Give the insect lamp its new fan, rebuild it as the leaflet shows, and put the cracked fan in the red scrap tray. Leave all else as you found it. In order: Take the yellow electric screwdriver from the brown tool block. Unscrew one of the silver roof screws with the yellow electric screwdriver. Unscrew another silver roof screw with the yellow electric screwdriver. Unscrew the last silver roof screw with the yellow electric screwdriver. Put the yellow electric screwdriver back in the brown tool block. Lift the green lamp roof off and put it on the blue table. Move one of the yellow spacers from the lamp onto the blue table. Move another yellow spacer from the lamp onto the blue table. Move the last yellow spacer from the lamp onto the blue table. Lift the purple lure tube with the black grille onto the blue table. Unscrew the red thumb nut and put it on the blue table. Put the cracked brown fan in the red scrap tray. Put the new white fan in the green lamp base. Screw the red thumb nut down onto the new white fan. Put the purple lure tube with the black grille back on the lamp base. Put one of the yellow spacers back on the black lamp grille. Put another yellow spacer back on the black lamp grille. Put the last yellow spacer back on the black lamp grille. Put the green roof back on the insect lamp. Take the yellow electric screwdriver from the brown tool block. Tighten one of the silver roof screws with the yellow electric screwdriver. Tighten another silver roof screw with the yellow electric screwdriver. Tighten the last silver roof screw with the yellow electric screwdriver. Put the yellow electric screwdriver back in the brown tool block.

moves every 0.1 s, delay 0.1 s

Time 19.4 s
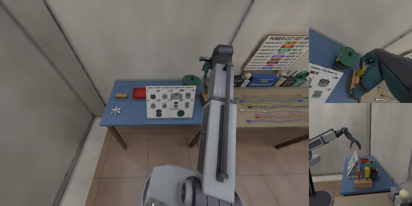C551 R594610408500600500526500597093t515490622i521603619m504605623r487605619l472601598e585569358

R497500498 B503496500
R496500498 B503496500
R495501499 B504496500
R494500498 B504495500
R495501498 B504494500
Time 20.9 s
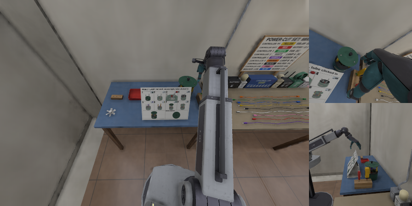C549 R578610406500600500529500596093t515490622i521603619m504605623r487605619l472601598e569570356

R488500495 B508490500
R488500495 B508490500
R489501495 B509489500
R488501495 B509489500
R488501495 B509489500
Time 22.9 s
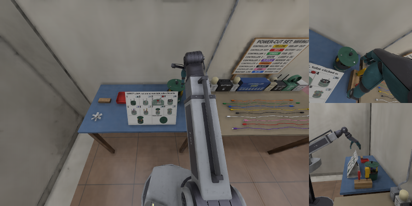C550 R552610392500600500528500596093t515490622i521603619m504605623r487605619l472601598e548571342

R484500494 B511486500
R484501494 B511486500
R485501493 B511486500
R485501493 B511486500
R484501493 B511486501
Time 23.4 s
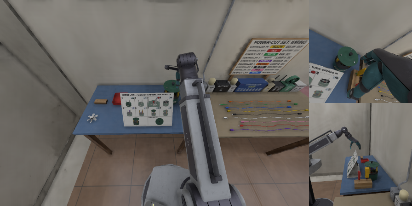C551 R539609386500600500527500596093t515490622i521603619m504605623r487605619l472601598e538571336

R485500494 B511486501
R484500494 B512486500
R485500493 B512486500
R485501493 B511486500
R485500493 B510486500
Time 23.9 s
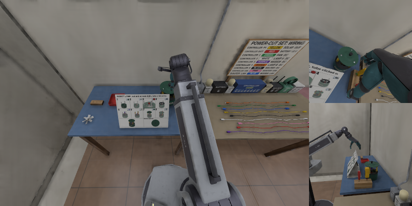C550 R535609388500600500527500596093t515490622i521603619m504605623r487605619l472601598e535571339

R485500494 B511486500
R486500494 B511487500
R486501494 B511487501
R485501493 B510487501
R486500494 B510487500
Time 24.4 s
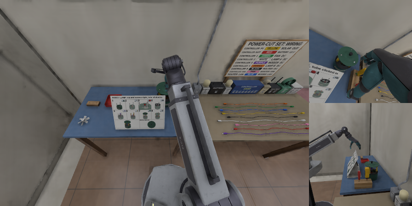C550 R522608381500600500528500596093t515490622i521603619m504605623r487605619l472601598e524570331

R486500494 B510487500
R486501495 B510488500
R487501494 B510488500
R487500494 B510488500
R488500495 B509488500
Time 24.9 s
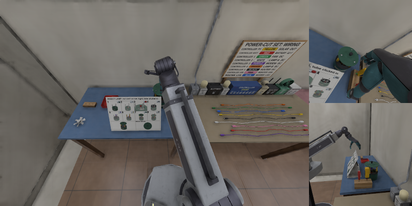C549 R511608375500600500526500596093t515490622i521603619m504605623r487605619l472601598e514570326

R487500495 B509489500
R488501495 B509489501
R489501495 B509489501
R489500495 B508489500
R489500495 B508490500
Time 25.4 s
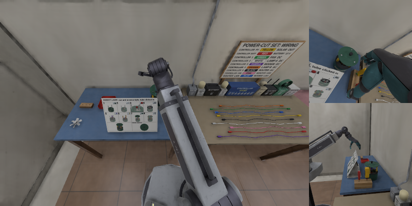C550 R511606375500600500528500596093t515490622i521603619m504605623r487605619l472601598e515568327

R489500495 B508491500
R490501496 B508491500
R490501496 B507491500
R491500496 B507491500
R492500496 B506491500
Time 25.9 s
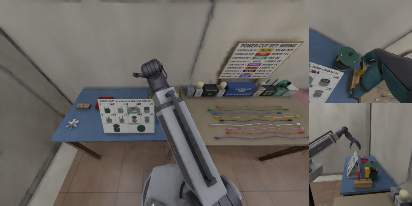C550 R500609372500600500526500597093t515490622i521603619m504605623r487605619l472601598e506571324

R492500497 B506492500
R492500496 B506493500
R493501498 B506493500
R493501497 B505493500
R493500497 B505494500
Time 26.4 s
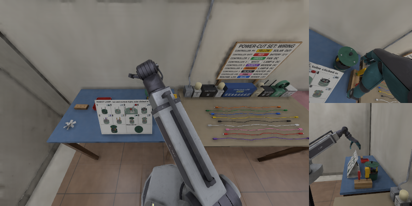C550 R500608372500600500527500596093t515490622i521603619m504605623r487605619l472601598e507569325

R494500497 B505495500
R495501499 B504495501
R496500498 B504495501
R496500498 B504495500
R497500499 B503496500
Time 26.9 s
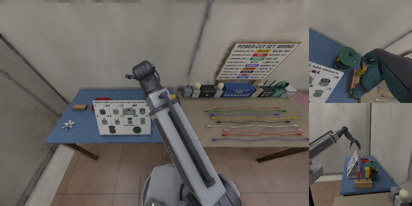C550 R494608369500600500527500596093t515490622i521603619m504605623r487605619l472601598e501570322

R497500499 B502497500
R497500498 B502497500
R498501499 B502497500
hold
R500500500 B501499500
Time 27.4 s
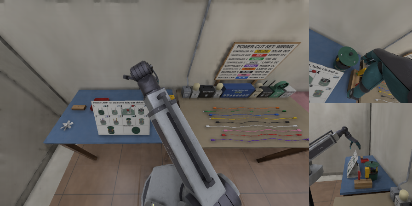C550 R494609367500600500527500596093t515490622i521603619m504605623r487605619l472601598e502571321

R499500500
hold
hold
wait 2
R501501500
Re500500500
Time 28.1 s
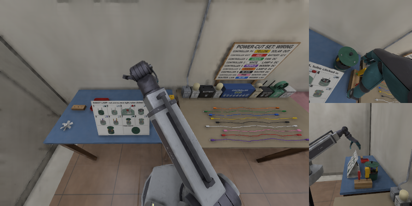C550 R494609367500600500527500596093t515490622i521603619m504605623r487605619l472601598e502571321

R501501501e501498499
R501501501e500498499
Re501498499
Re501497499
Re501497498
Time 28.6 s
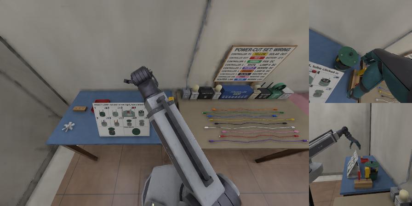C550 R491616366500600500527500596093t515490622i521603619m504605623r487605619l472601598e499577319

Re501497499
R501500500e501497499
R501499500
Re500498499
hold
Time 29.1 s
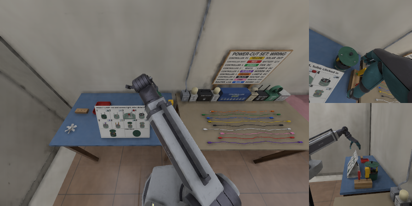C550 R488623364500600500527500596093t515490622i521603619m504605623r487605619l472601598e497582317

R501500501
hold
hold
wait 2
Ri501500500r500490503l500497501
Ri502500500m501500500r500466500l501481506
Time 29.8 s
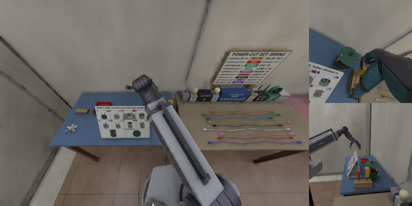C550 R488623364500600500527500596093t515490622i521603619m504605623r487605620l472601598e497583317

Ri502500500m502500500r502439482l505453501
Rm502500500r504441460l509440479
Rr505466464l509454470
Rr503489479l506479476
Rr500497494l502495489
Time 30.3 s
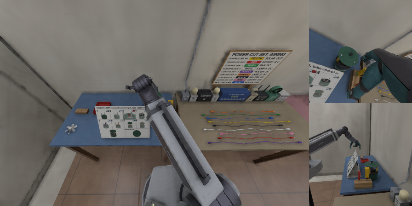C550 R488623364500600500527500596093t515490622i523603619m506605623r491534586l480535581e497583317

Rt500501500m500499500r500498494l502498493
R506504503500504500500t500504500i500497501m500496500
R513509508500510500500t500508500i500494502m500493500r500499496
R518513511500515500500t500510500i500491503m500490500
R522514513500517500500t500504500i500492502m500495500
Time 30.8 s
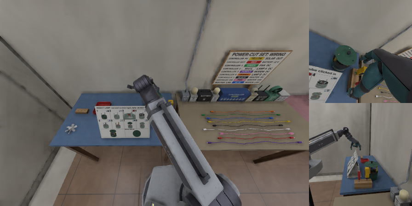C550 R492626367500600500537500593088t515496622i523599621m506600623r491531579l482532571e497584319

R523515514500518500500t500505500i500497501m500495500
R523516514500519500500t500501500i500501500m500499500
R523516514500519500500t500511500i500496501m500494500r500500498l501500499
R523515514500518499500t500501500i500499500m500498500r500500499l500501500
R523516514500518499500t500504500i500498500m500497500
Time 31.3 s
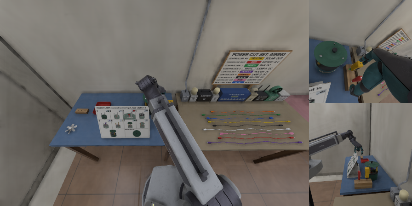C550 R504634374499600500566501575072t515505622i523592622m506592623r491531578l482532570e499590328

R522516514501519500500t500497500m500501500
R523516514500519500500
R523515514500518499500
R523516514500518499500i500501500
R522516514500519500500
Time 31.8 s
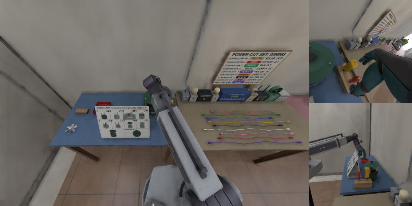C550 R521642381500600500587500549074t515503622i523592622m506592623r491531578l481533570e507596340

R523516514500519500500
R523515514500518499500
R523516514500518499500
R523516514500518500500
R519514512500516500500
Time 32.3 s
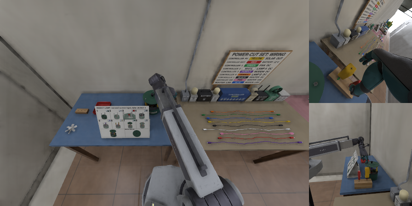C550 R534651389500600500599500512075t515503622i523593622m506592623r491531578l481533570e514604358

R514510508500512500500
R508505504500506500500
R504502502
hold
hold
R502512500501501500500
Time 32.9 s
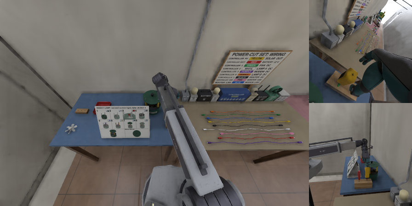C550 R538654391500600500600500501075t515503622i523593622m506592623r491531578l481533570e516606363

R504524499
R504531499
R502532500
R500528501
R500521501
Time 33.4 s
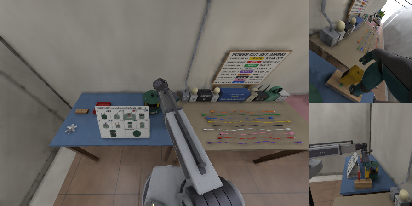C550 R539666391500600501600500500075t515503622i523593622m506592623r491531578l481533570e517616363

R500512500
hold
hold
R501500500t500502500i500492501m500498500
Rt500505500i500489501m500495500
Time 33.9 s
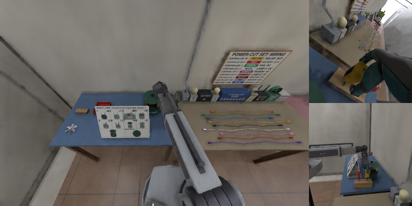C550 R539671391500600501600500500073t515503622i523591622m506592623r491531578l481533570e517621363

hold
Ri500494500m500495500
Rt500502500i500495500m500495500
Rt500502500i500495500m500495500
Rt500503500i500495500m500495500
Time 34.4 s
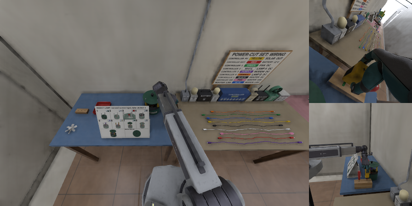C550 R539671391500600501600500500057t515509622i523579623m506584623r491531578l481533570e517621363

Rt500505500i500495500m500495500
Rt500505500i500495500m500495500
Rt500505500i500495500m500495500
Rt500504500i500495500m500495500
Rt500504500i500501500m500495500
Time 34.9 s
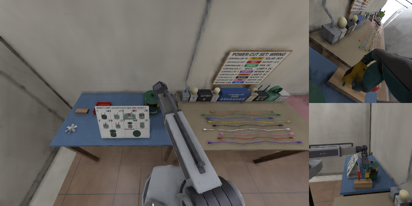C550 R539671391500600501600500500045t515515622i523572623m506577623r491531578l481533570e517621363

Rt500504500i500502500m500495500
Rt500499500m500495500
Rm500497500
Rt501517496i499491499m500493498r500499498l501500499
Rt503533490i499483497m500485495r500499496l501499496
Rt504542483i498478495m499479491l502499496
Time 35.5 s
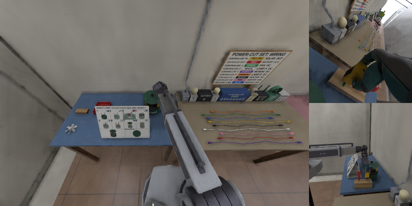C550 R539671391500600501600500500039t515518622i523572623m506571623r491531578l482532570e517621363

Ri498479494r500499496l502499496
Rt504541482i497477493m499477490r500499496l502500496
Rr500499496l501500496
Ri498477494r500499496l501499496
Rr500499496l500499496
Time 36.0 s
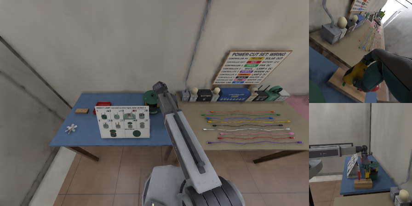C550 R539671391500600501600500500036t515520622i523571623m505570623r492530572l483531563e517621363

Rr500499496l500500496
R502501500r500499496
Rr500500496
hold
hold
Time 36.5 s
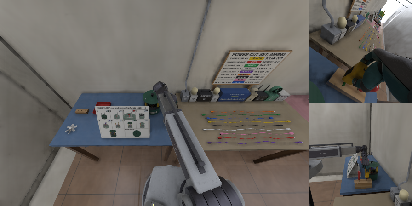C550 R539672391500600501600500500036t516520622i524571623m505571623r492528566l483531557e517621363

R501491501r500500497l501500500
R501480501
R501469500
R501462499
R500459500500499500500
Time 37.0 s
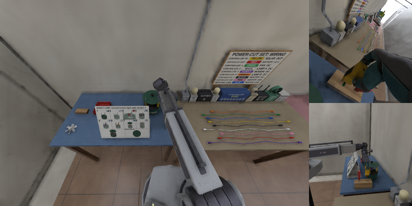C550 R539662391499600501600501500036t515520622i524571623m505571623r492528565l483531557e517615363

R500458500500497500500
R501453500500493500500
R501449501500489500500
R499447503500486499500
R496449505500485499500
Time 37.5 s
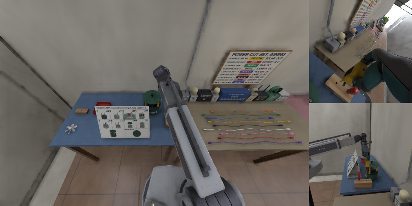C550 R538634392500600501599500516036t515520622i524571623m505571623r492528565l483531557e518589360

R490456510500485500500
R485465515500485500500
R480475521500483500500
R475483525500482500500
R470491530500482500500
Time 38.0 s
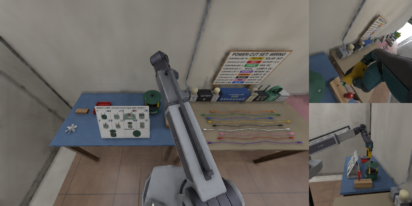C550 R529617401500600500589500545036t515520622i524571623m505571623r492528565l483531557e513575362

R467496533500482500500
R465499535501482500500
R464500535501482501500
R467501533500482501500
R470502531500482501500
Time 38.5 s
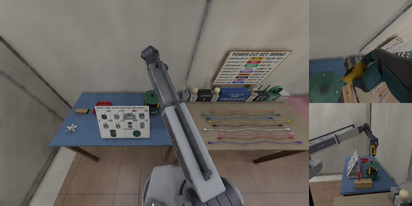C550 R513616417500600500572500569036t515520622i524571623m505571623r492528565l483531557e504573371

R473502527501484500500
R477503522501487501500
R484506516501492501500
R490508512
R495506506
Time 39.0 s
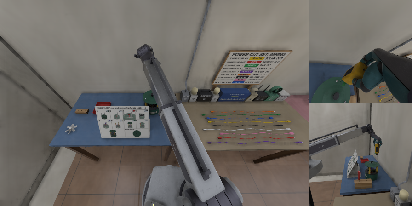C550 R500618429501600500555500584036t515520622i524571623m505571623r492528565l483531557e497574381

hold
hold
hold
R500502501
R499505502t503541482i497476493
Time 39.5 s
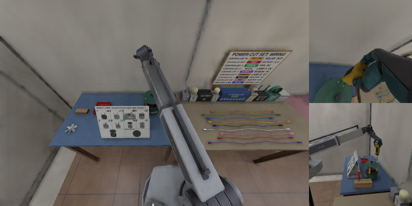C550 R499619430500600500555500584036t515520622i524571623m505571623r492528565l483531557e495576382

R499507501
R500507500
R501506500
R501506500
R501506500
